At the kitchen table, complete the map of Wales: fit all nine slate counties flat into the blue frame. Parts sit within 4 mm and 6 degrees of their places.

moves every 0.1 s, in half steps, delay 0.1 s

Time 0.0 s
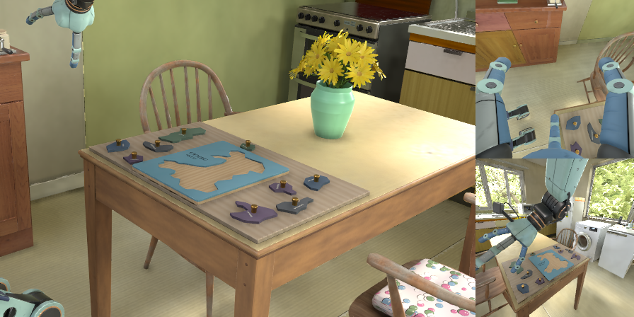C522 R401578626459560569591535524142t500418647i571541647m429541647e364483562

hold
B501498500
B502494500
B503489500
B505483500
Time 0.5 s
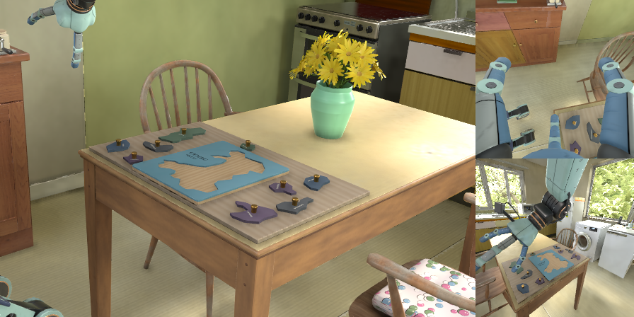C522 R403578625459560569591535524142t500418647i571541647m429541647e367483561

B507478500
B509473500
B510470500
B510468500
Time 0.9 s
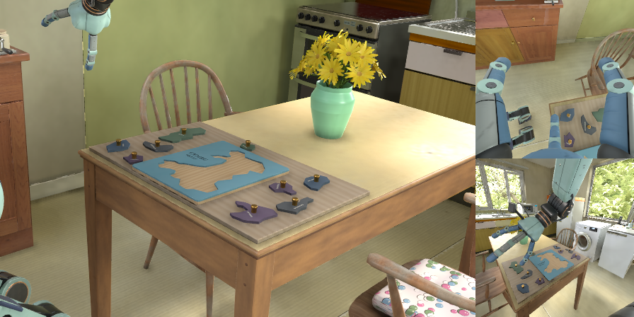C522 R415578621459560569591535524142t500418647i571541647m429541647e378483558

B511466500
B511465500
B511464500
B511466500
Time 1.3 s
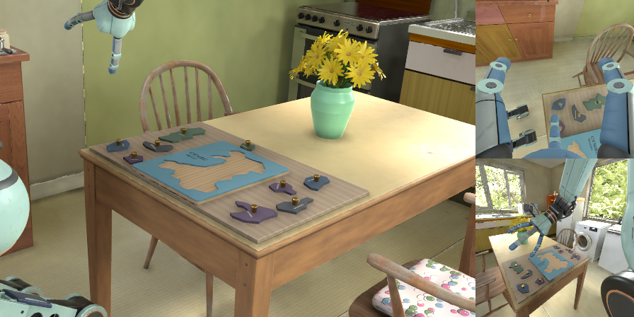C522 R430578616459560569591535524142t500418647i571541647m429541647e393483553

B510468500
B509472500
B508475500
B507479500
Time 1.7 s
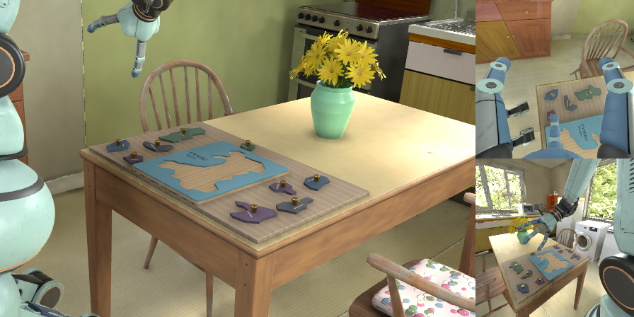C522 R443578612459560569591535524142t500418647i571541647m429541647e406483548

B506483500
B504489500
hold
hold
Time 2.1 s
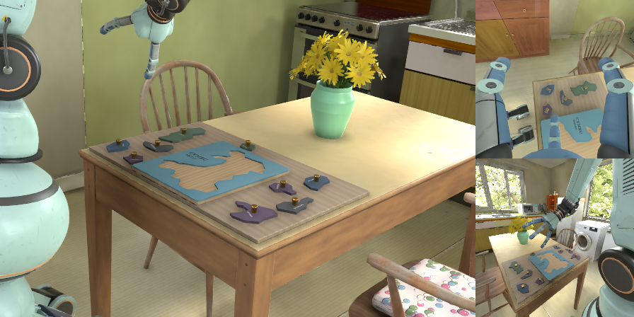C522 R449578610459560569591535524142t500418647i571541647m429541647e412483547

hold
hold
hold
R504502504498498500500t500508500i493496500m507496500
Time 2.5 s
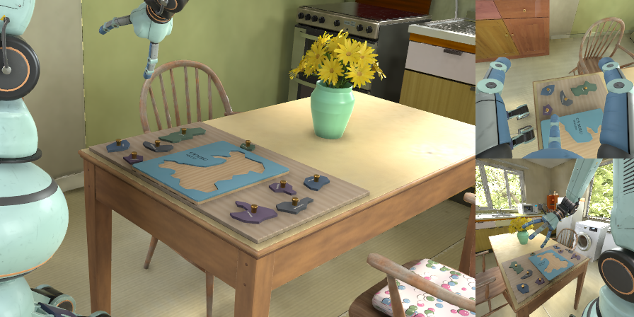C522 R448578611459560569591535524142t500418647i571541647m429541647e411483547

R507506513496496500500t500512500i490494500m510494500
R514516525492492501500t500511500i490494500m510494500
R521528536486488501500t500509499i491495499m509495499
R524536542480486498500t500506500i491495500m509495500
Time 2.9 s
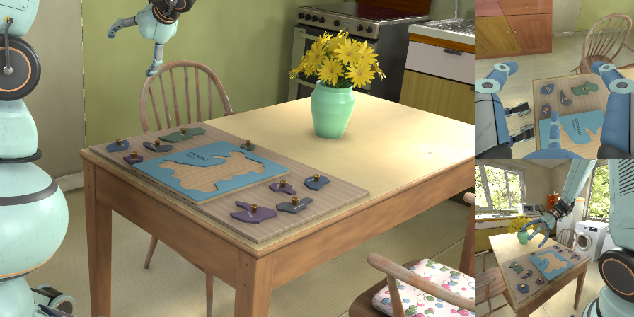C522 R451582615454564562589537527121t500431647i559534647m441534647e418485551

R524542544478488498500t500505500i490495500m510495500
R524546544476490496500t500505500i490494500m510494500
R524548542475490492500t500507500i490494500m510494500
R522548544475492490500t500508500i490494500m510494500
